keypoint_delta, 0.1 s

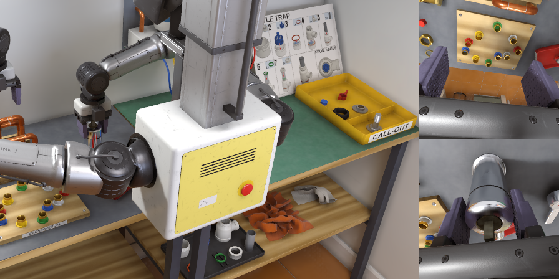R -232 1063 1579, 1 100 0, 83 -1 56, 52. L -455 895 1417, 0 100 0, 83 0 56, 94. Camera 1172, 6 56 83, 99 -11 0

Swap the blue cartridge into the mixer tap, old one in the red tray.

R500483500510499506490499493 L500500500
